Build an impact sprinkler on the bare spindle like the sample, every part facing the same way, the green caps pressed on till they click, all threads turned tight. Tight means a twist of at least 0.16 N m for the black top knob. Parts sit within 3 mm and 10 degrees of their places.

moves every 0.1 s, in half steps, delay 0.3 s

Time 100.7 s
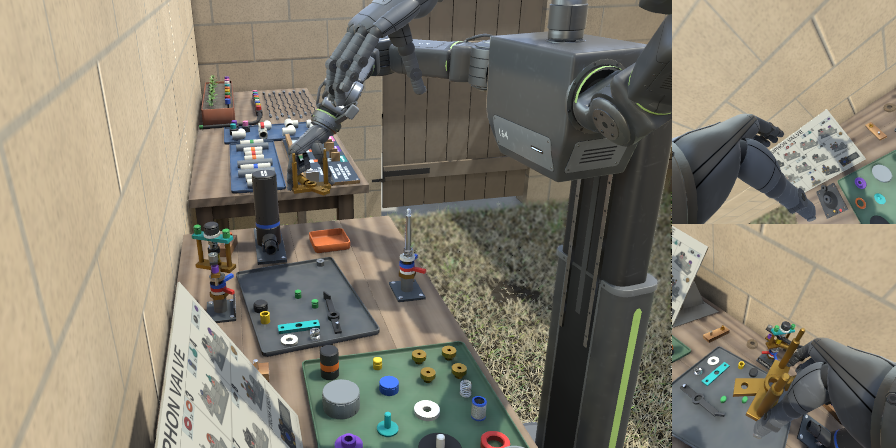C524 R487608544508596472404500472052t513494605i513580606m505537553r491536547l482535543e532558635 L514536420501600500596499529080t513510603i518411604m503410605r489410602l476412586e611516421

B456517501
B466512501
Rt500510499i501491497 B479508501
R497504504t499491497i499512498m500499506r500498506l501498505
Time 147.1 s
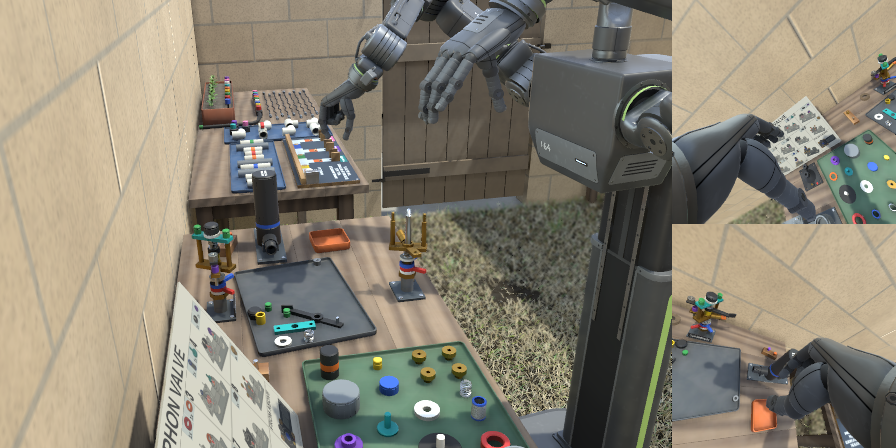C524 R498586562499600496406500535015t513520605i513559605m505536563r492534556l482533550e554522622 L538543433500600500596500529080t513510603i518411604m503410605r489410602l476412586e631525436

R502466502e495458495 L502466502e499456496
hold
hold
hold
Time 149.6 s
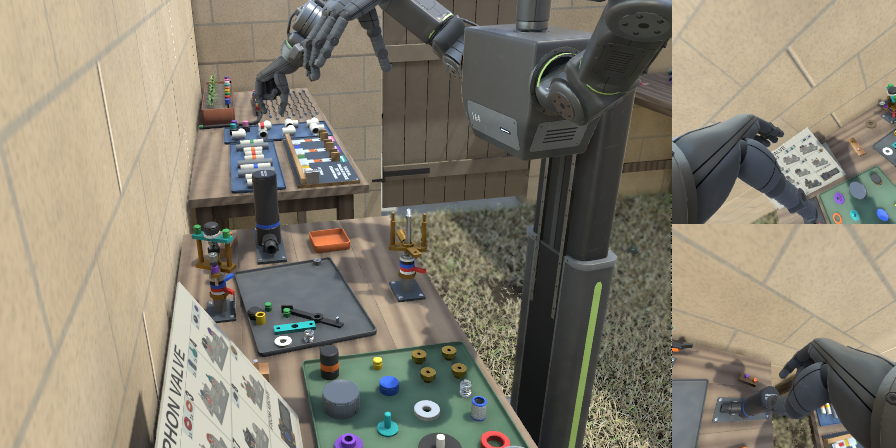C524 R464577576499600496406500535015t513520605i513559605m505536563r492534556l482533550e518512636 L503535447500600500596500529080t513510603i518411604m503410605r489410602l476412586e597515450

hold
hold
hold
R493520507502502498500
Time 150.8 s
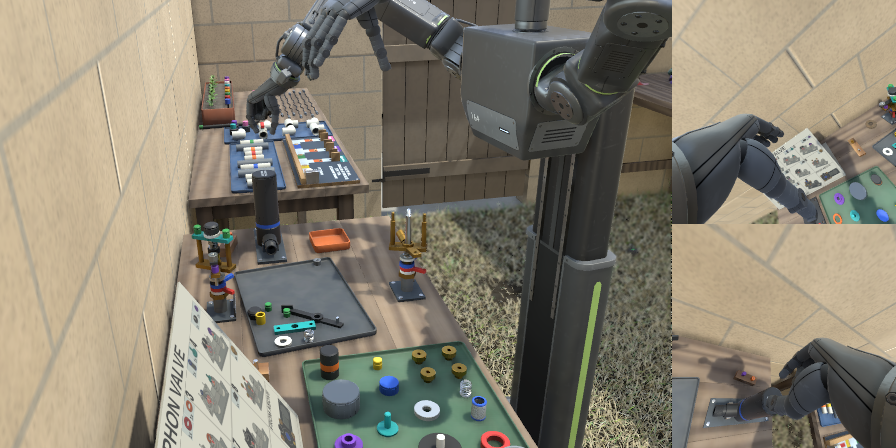C524 R456594580501600502407501538015t513520605i513559605m505536563r492534556l482533550e510521631 L503535448500600500596500529080t513510603i518411604m503410605r489410602l476412586e597515450

R435642534513508496500e459630469
R440634532513508496500
R444624529511506496500e477624459
R451608524509506497500
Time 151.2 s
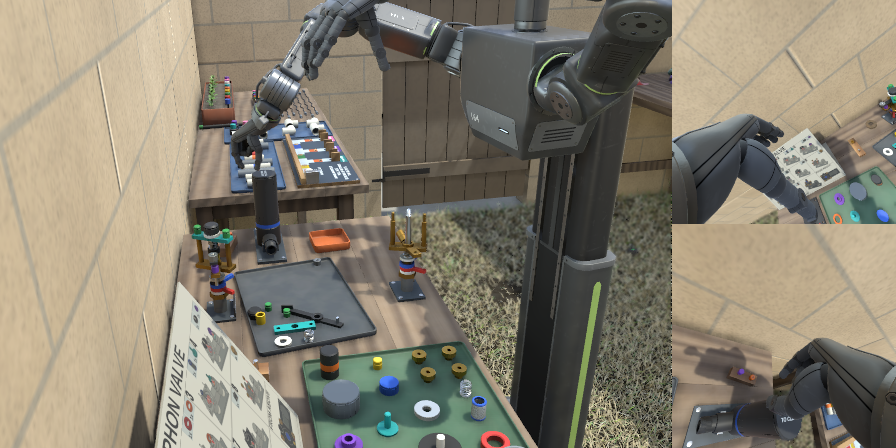C524 R446614584505600508409501541015t513520605i513559605m505536563r492534556l482533550e504535628 L503535448500600500596500529080t513510603i518411604m503410605r489410602l476412586e597515450

R460592522509504497500
R468574519506504499500e498586465
R475558514506502499500
R486536510
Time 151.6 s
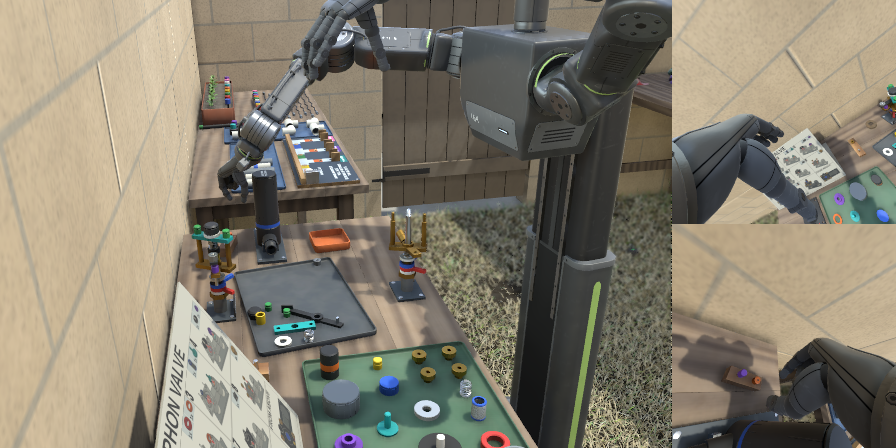C524 R437635589508599515411501545015t513520605i513559605m505536563r492534556l482533550e499554622 L503535448500600500596500529080t513510603i518411604m503410605r489410602l476412586e597515450

R493518507
hold
hold
hold
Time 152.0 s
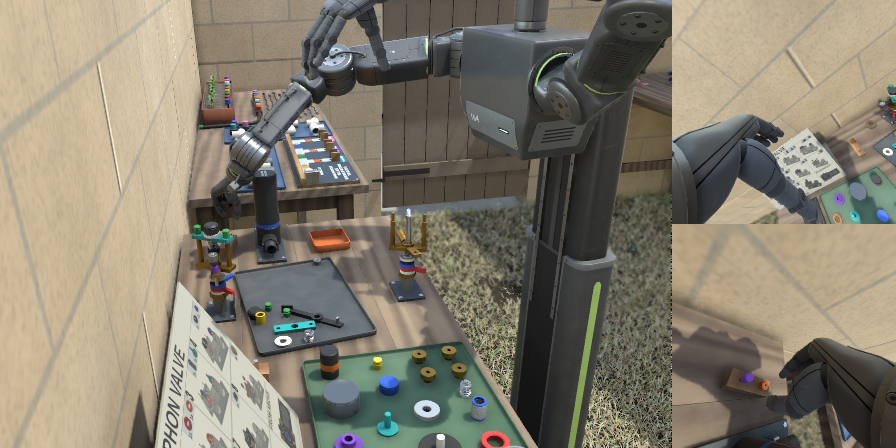C524 R432645592510598518411501546015t513520605i513559605m505536563r492534556l482533550e499565617 L503535448500600500596500529080t513510603i518411604m503410605r489410602l476412586e597515450

R494512489
R485528479498502502500
R484542475
R488548478
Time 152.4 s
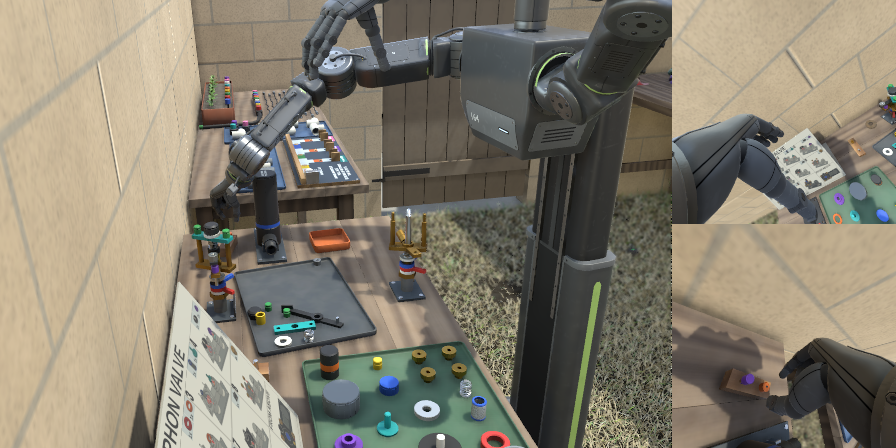C524 R431646592510598518411500547015t513520605i513559605m505536563r492534556l482533550e499566617 L503535448500600500596500529080t513510603i518411604m503410605r489410602l476412586e597515450

R494546487500500500500
R499538494
R502524500
hold
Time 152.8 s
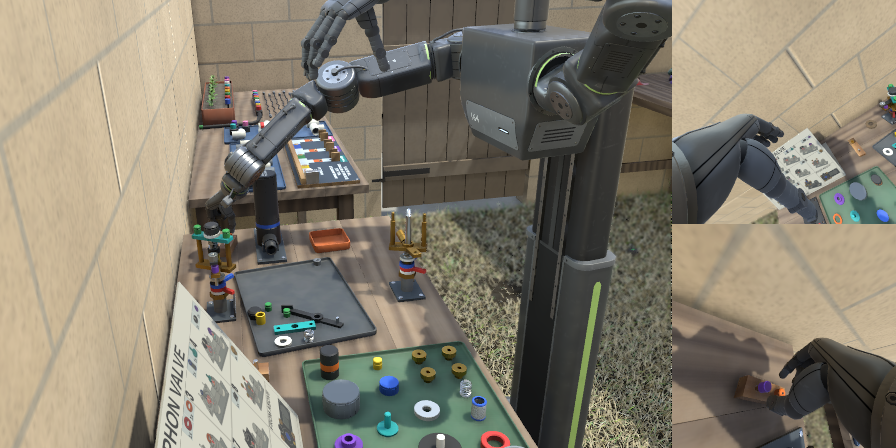C524 R428654588510598518412500547015t513520605i513559605m505536563r492534556l482533550e501575607 L503535447500600500596500529080t513510603i518411604m503410605r489410602l476412586e597515450

hold
hold
hold
hold
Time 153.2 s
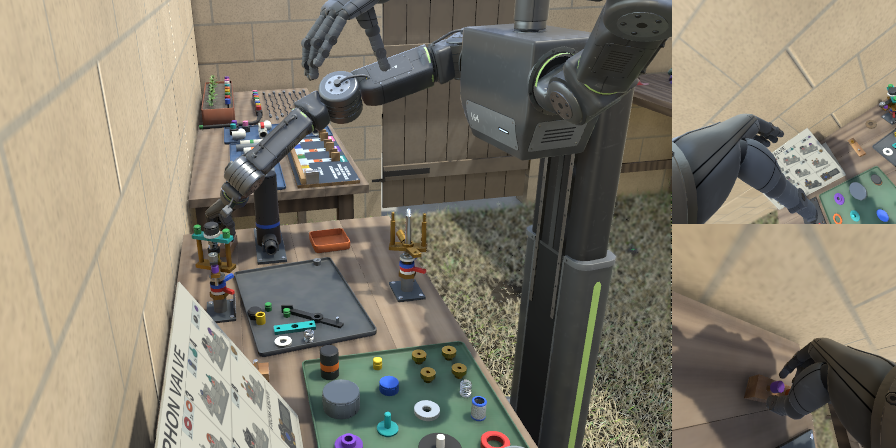C524 R428657587510598518412500547015t513520605i513559605m505536563r492534556l482533550e502578605 L503535448500600500596500529080t513510603i518411604m503410605r489410602l476412586e597515450

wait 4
Rt500506500i500495500
hold
Rt500506500
Rt500505500i500495500
Rt500505500i500495500
Rt500505500i500495500
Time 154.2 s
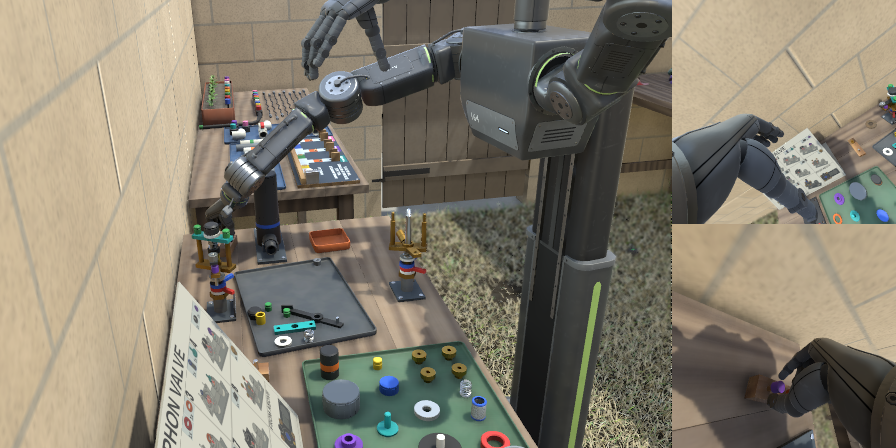C524 R428657587510598518412500547010t513524605i513556605m505536563r492534556l482533550e502578605 L503535447500600500596500529080t513510603i518411604m503410605r489410602l476412586e597515450

Rt500501500i500498500
Rt500506498i501494498m500500499r500500499
R504498503t501511496i502489496m500500497r500500497l501500498
Rt501514495i502487495
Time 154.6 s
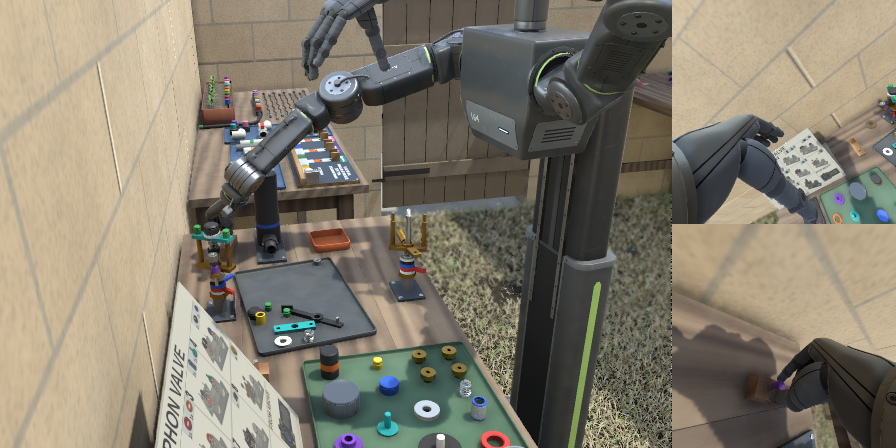C524 R428657587510598518412500547003t513528605i513552606m505536563r492534556l482533550e502578605 L503535448500600500596500529080t513510603i518411604m503410605r489410602l476412586e597515450

R504494503m500500497
R504488503t501512496m500500497r500500498l501500498
R504482503t501507498i501493498r500500498
R504474503t501506498i501494498m500500497r500500498l500500498
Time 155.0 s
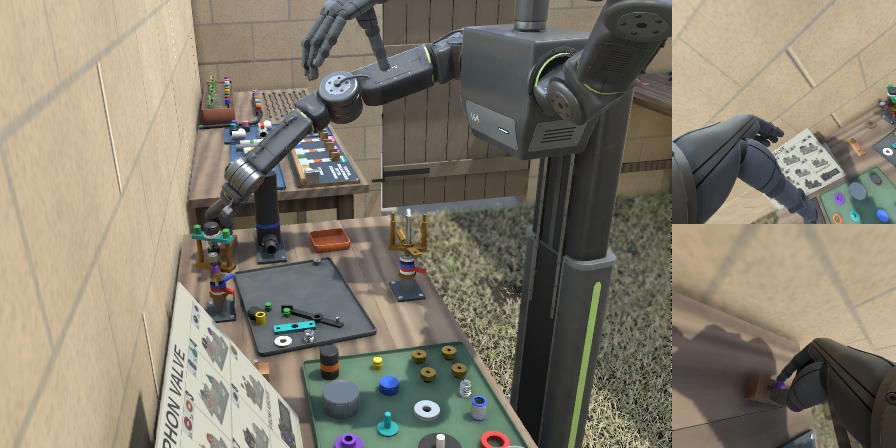C524 R428657587510598518412500547001t513529604i513550605m505536560r492534553l482533548e502578605 L503535447500600500596500529080t513510603i518411604m503410605r489410602l476412586e597515450

R504468503r500500498
R504464503r500501498l500501499
R504456503l500501499
R504444503500498500500
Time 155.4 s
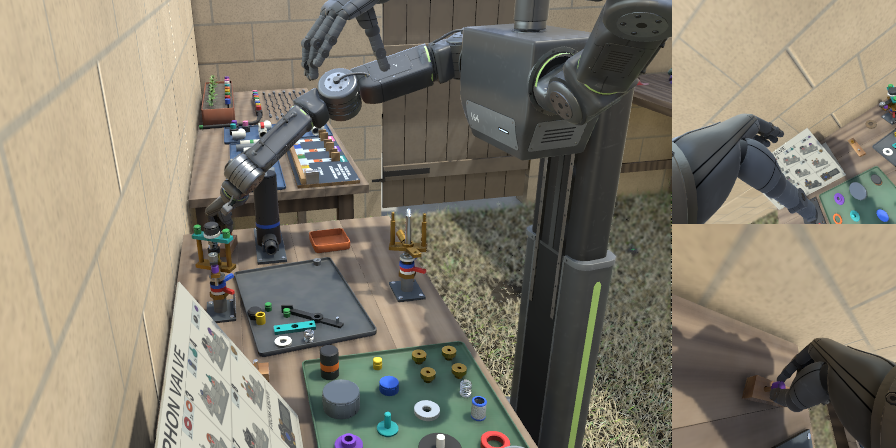C524 R428655587510598518412500547002t513529605i513550605m505537557r492534551l483533546e502576606 L503535447500600500596500529080t513510603i518411604m503410605r489410602l476412586e597515450

R504424503500494500500e489444529
R502400502500488500500e491426539
R503376505500482500500e494410548 Le496500501
R503356505500478500500t500508498i501492498r500501499
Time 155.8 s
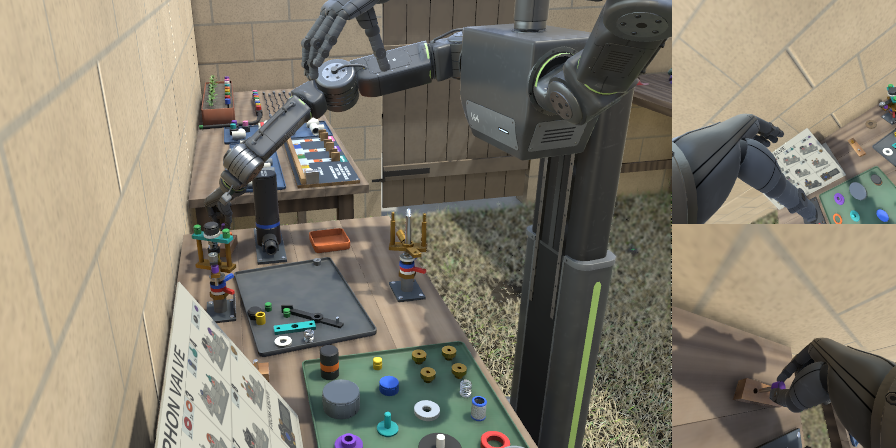C524 R428647587510598518412500547002t513529604i513551605m505537556r492534550l482534545e500569611 L503535447500600500596500529080t513510603i518411604m503410605r489410602l476412586e597515450

R506342503500476500500t500510497i501491497m500501498l500501499
R506334503500474498500t501511497i502490497
R517336497500474498500t501512496i502488496r499501498l500501499e518412548
R537344486500472498500t502513496i502487496m500500498l500501499e523414544
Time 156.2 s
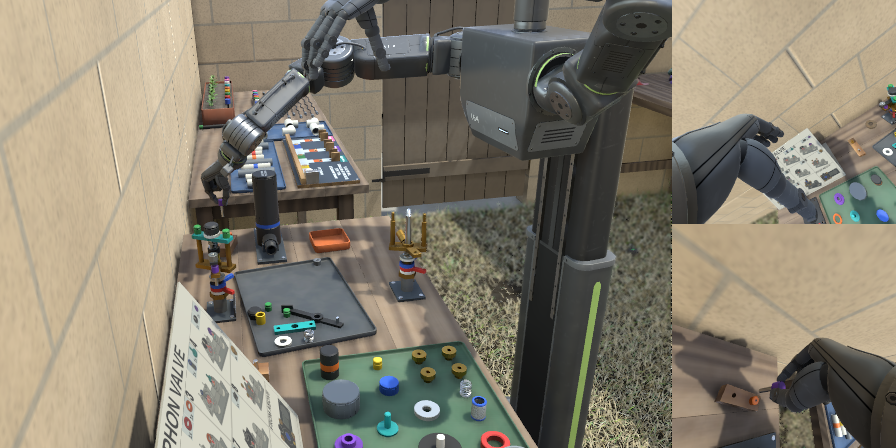C524 R428631587508598519408500539002t513529604i513551605m505537556r492535549l482534545e499557618 L503535448500600500596500529080t513510603i518411604m503410605r489410602l476412586e597515450

R568370469500472500500t502513495i502486495e528406535
R602406450500472500500l500500499e529416529
R629444437500474500500i502487495e530420513
R644474429500474498500e526432500
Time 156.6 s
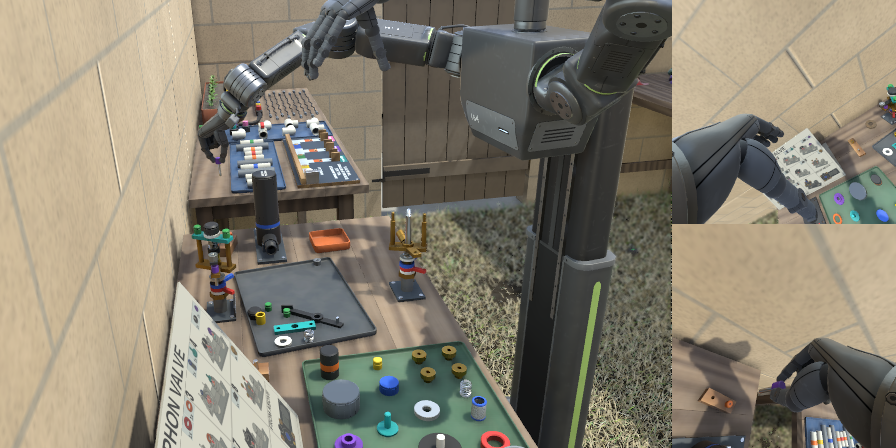C524 R430604587505598520403500525002t513530604i513550605m505538554r491536548l482535544e502543627 L503535448500600500596500529080t513510603i518411604m503410605r489410602l476412586e597515450

R649490426500474498500e527432484
R651498426500474498500e525436472
R651502424500474498500e523440459
R653502427501474496500e526438446
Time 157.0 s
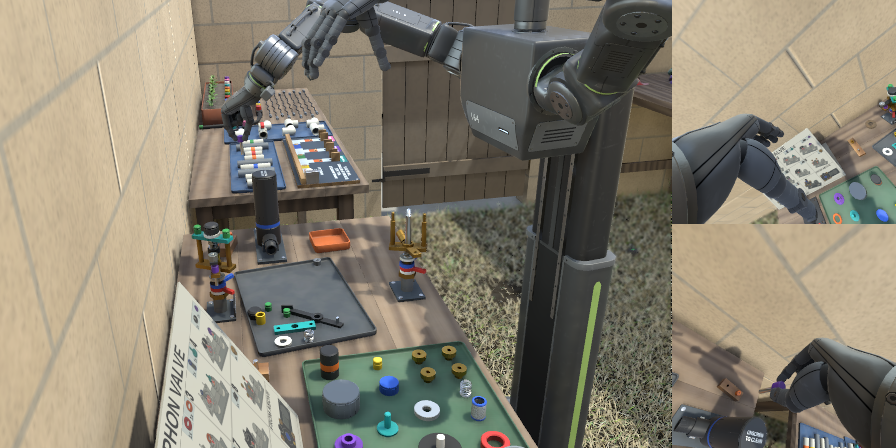C524 R448592577501598520401499510002t513529604i513550605m505537553r491536547l481535543e507529631 L503535448500600500596500529080t513510603i518411604m503410605r489410602l476412586e597515450

R653502427501474496500e525444437
R653500427498474498500e534438423
R653502425498474498500e537444415
R651502424498474498500e543446406
